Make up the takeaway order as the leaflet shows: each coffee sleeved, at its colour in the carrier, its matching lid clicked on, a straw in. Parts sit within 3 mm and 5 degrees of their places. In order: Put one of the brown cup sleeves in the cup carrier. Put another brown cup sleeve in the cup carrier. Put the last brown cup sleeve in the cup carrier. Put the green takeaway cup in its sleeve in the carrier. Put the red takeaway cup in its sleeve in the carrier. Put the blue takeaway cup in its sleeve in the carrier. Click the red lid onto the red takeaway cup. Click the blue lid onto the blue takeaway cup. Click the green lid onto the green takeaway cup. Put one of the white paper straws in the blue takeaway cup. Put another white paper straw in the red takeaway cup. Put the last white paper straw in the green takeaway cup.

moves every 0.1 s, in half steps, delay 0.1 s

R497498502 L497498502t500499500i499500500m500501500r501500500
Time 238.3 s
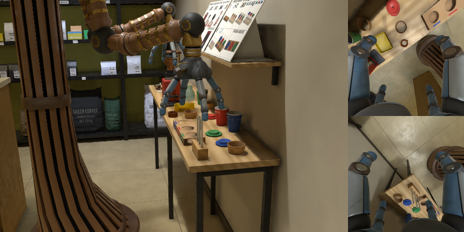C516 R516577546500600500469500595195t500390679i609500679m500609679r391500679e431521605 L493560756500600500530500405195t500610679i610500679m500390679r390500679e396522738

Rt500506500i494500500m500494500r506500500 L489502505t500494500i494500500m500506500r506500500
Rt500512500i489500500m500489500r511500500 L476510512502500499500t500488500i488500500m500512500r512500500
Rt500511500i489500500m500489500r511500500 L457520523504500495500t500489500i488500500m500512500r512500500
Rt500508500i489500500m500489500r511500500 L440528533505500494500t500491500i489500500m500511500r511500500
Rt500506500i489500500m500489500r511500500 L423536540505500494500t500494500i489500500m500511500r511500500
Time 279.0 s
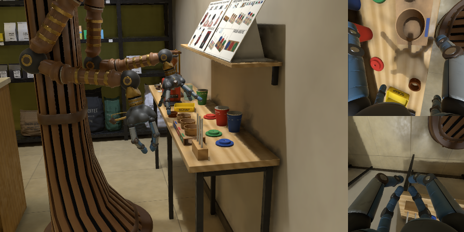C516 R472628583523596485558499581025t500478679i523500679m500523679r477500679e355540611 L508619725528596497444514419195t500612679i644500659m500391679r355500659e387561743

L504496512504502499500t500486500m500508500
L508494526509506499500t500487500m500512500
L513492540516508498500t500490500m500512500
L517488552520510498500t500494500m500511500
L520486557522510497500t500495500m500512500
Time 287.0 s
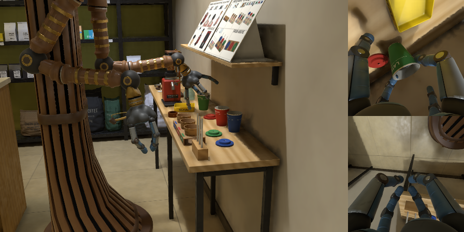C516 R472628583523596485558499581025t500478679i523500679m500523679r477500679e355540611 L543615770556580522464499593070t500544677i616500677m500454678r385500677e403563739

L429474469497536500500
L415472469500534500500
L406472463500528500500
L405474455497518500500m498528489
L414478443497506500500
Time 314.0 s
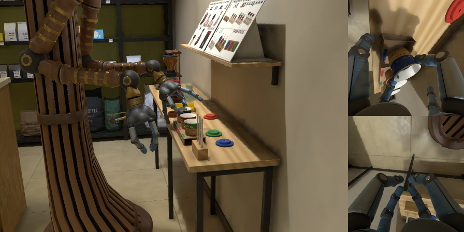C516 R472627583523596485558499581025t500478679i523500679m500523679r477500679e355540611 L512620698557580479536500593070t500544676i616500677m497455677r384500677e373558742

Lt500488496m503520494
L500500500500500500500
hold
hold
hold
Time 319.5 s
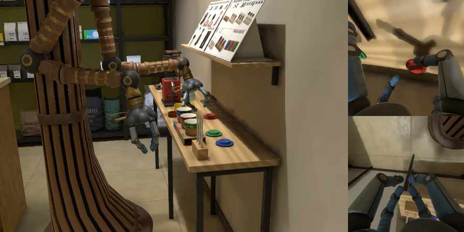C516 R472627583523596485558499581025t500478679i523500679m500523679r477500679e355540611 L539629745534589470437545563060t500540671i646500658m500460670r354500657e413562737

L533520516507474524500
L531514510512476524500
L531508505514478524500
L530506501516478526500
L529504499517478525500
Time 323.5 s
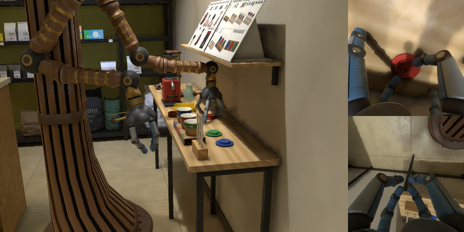C516 R472628583523596485558499581025t500478679i523500679m500523679r477500679e355540611 L554642748500600500406500535050t500536667i630500669m500466664r369500669e452551734

L496486501t500494496i495500503m499507496r506500503
L488482501499502498500m500508496r506500504
L474484501497508492500t500493496i495500503m500509495r507500504
L454488501495512486500i494500503r507500504
L431486499492518481500
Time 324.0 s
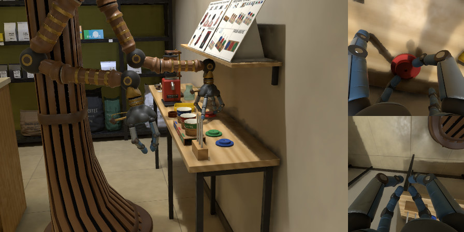C516 R472628583523596485558499581025t500478679i523500679m500523679r477500679e355540611 L550638748504600498408504539049t500535665i624500673m500466664r378500674e447554735

L414480497491522477500t500494497i495500502r504500502
L404472489491524477500i495500502r503500501
L403462477492524479500
L411450464493522483500
L421442450495518489500
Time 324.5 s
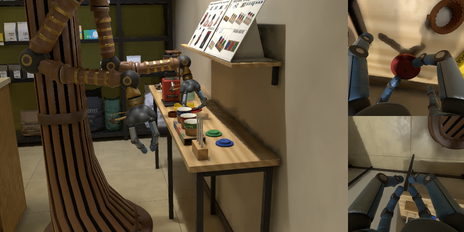C516 R472627583523596485558499581025t500478679i523500679m500523679r477500679e355540611 L528630744523597489421525556049t500535665i617500676m499466664r384500677e412562736

L438440436497514495500
L450440425498512501500
L463444413499508506500
L475452405500504507500
L488460396501500509500
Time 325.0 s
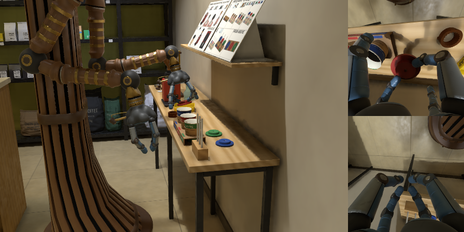C516 R472627583523596485558499581025t500478679i523500679m500523679r477500679e355540611 L514614725523596486427527563049t500535665i617500676m499466664r384500677e395562736

L496468393504498512500
L503476390505496514500
L508484389508496514500
L511490390509494516500
L515494392510494518500
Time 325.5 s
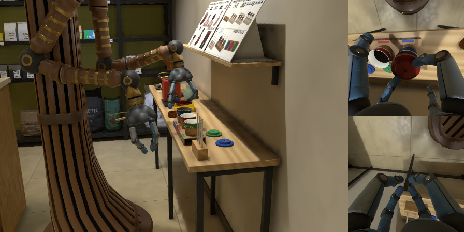C516 R472628583523596485558499581025t500478679i523500679m500523679r477500679e355540611 L513607695513599492423515562049t500535665i617500676m499466664r384500677e406563733

L515500404509494516500
L512504420506496513500
L507508444504496509500
L505508465502498506500
L500504486
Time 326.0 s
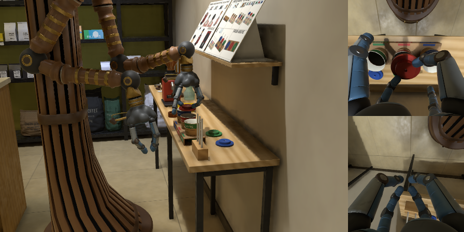C516 R472628583523596485558499581025t500478679i523500679m500523679r477500679e355540611 L517609674501600500419500558049t500535665i617500676m499466664r384500677e427560724

hold
L497500502
Li499500501m501509496r501500500
L498500501500500500500
hold
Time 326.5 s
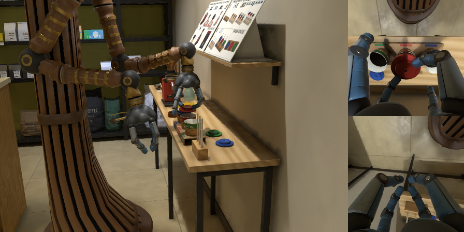C516 R472628583523596485558499581025t500478679i523500679m500523679r477500679e355540611 L517609672500600500419500558049t500535665i616500677m500466664r384500677e428559723

L498506501499500498500
L500520503498500497500
L500530503496500498500
L500528503
L498522501499500498500
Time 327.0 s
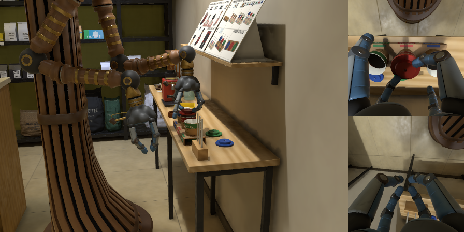C516 R472628583523596485558499581025t500478679i523500679m500523679r477500679e355540611 L517614672501600498419502558049t500534665i616500677m500466664r385500677e427560724

L498514501
L498510501
L497510502
L497510502
L497512502
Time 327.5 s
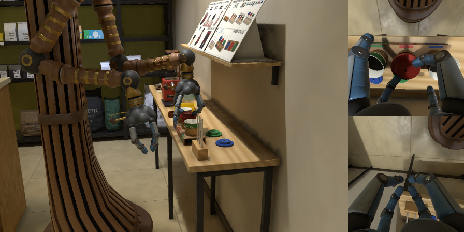C516 R472628583523596485558499581025t500478679i523500679m500523679r477500679e355540611 L517617672502600498419502558049t500535665i616500677m500466664r385500677e426560724

L497514502m499508497
hold
hold
L496506501t500495498m499506498
L496504501t500498499m500502499
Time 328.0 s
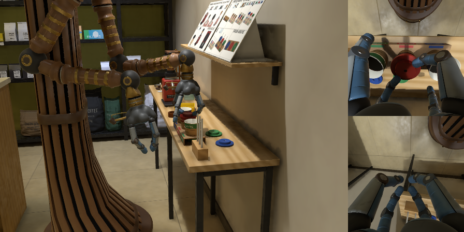C516 R472628583523596485558499581025t500478679i523500679m500523679r477500679e355540611 L517618673502600498419503558049t500535664i616500677m500466663r385500677e426560724

L496500501t500501501m500500501
L496498501m500499502
L498496501t500502503m500498504
L498494501t500504505m500497505
L497494502t500505506i502500499m500496506r498500499
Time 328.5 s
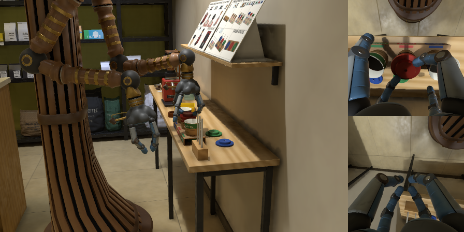C516 R472628583523596485558499581025t500478679i523500679m500523679r477500679e355540611 L517617672502600498419502558053t500537666i616500677m500464666r385500677e426560724

L496492501
L497482502t500503502
L495470506498500497500t500500498
L485460518492500489500i509500496r491500496
L473458531487500482500t500499500i517500490r481500490
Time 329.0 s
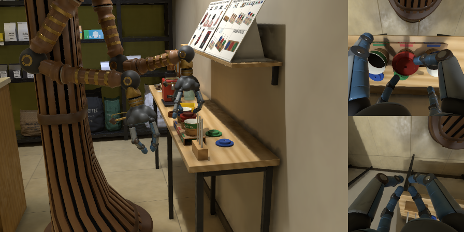C516 R473628583523596485558499581025t500478679i523500679m500523679r477500679e355540611 L517612673504600497419505558060t500539669i618500676m500460671r383500676e426560724

L466458541484500474500t500501502i520500487r482500490
L462460546484498470500i518500487r484500489
L459462546485498469500i512500490r488500491
L459466543487500468500i508500494r491500493
L462470536490500468500
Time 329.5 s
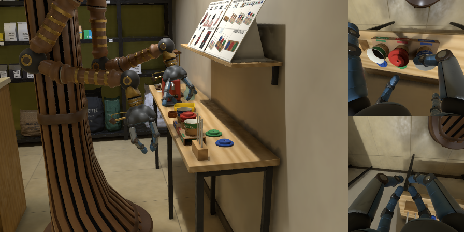C516 R472627583523596485558499581025t500478679i523500679m500523679r477500679e355540611 L508601683528594483423533555060t500540671i642500660m500460671r357500661e400563733

L464474528493498469500r498500498e391482540
L471480521494498475500
L479486515496498483500
Lr497500498
L497500502500500497500i500500499
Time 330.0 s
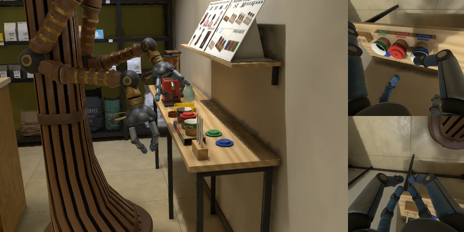C516 R472627583523596485558499581025t500478679i523500679m500523679r477500679e355540611 L501595689548585478432551552060t500540671i646500658m500460671r356500660e375559742

Lr498500498
Li501500499
hold
B501499494
B502496483
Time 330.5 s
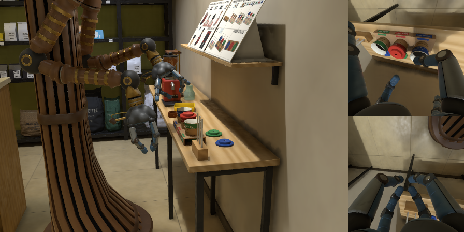C516 R472627583523596485558499581025t500478679i523500679m500523679r477500679e355540611 L502595689548585478432552552060t500540671i646500657m500460671r354500657e373558742

B503494470
B504491459
B505489449
B506487440
B507486433
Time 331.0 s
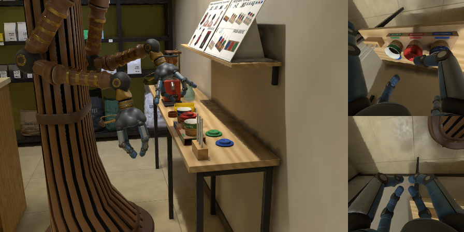C516 R461627568521596481570499572025t500478679i523500679m500523679r477500679e350540613 L506595669545585471441552562060t500540671i646500657m500460671r354500657e385558741

B507484428
B507484425
B507484424
B507484425
B507484428
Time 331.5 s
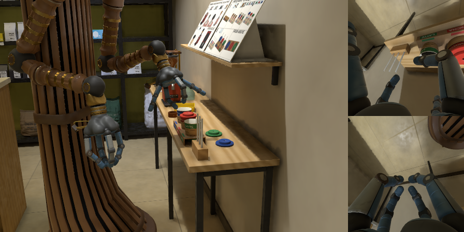C516 R434628545515596477587499550025t500478679i523500679m500523679r477500679e341540618 L505595630535585460460552576060t500540671i646500657m500460671r354500657e408558732

B506485433
B506487440
B505489448
B504492458
B503494470
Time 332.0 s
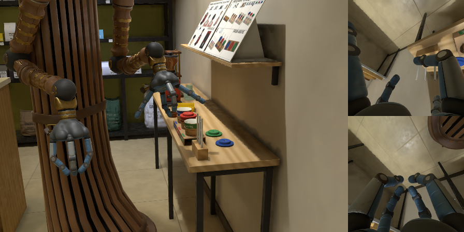C516 R408628532509596474596499528025t500478679i523500679m500523679r477500679e333540625 L496595598525585454478552583060t500540671i646500657m500460671r354500657e427558719

B502496483
hold
hold
hold
hold
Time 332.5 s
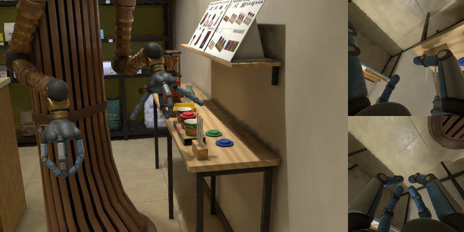C516 R403628530508596474597499524025t500478679i523500679m500523679r477500679e332540627 L494595592523585452482552584060t500540671i646500657m500460671r354500657e431558716

hold
hold
L516494508498494501500
L534486520497488502500
L557480533495480506500
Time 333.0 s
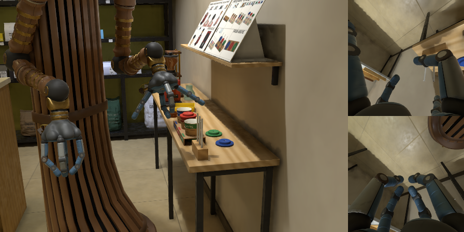C516 R403628530508596474597499524025t500478679i523500679m500523679r477500679e332540627 L496594594524585452479552583060t500540671i646500657m500460671r354500657e430558716

L576476542491472509500
L588476546489468508500
L593478549489466508500
L596484550489466508500
L596494550489464508500
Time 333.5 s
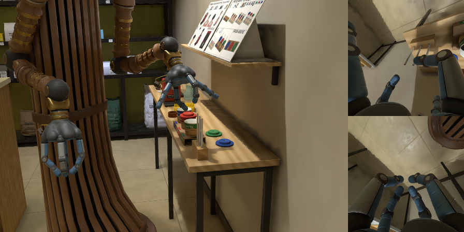C516 R403627530508596473597499524025t500478679i523500679m500523679r477500679e332540627 L519588606530582452454557568060t500540671i646500657m500460671r354500657e429559713

L596506550489464505500
L595518545489466505500
L589538543489466505500
L582556540489468505500
L571570538492470503500
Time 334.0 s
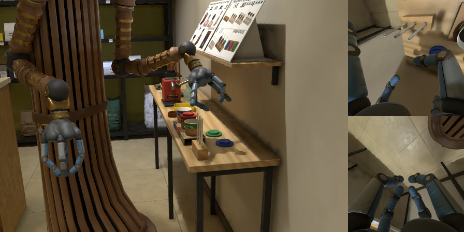C516 R403627530508596473597499524025t500478679i523500679m500523679r477500679e332540627 L545594618540580455431558543060t500540671i646500657m500460671r354500657e432561706

L557582536497474502500
L540592533502478506500
L529596531507482510500
L518594529515486514500
L510584525522490521500
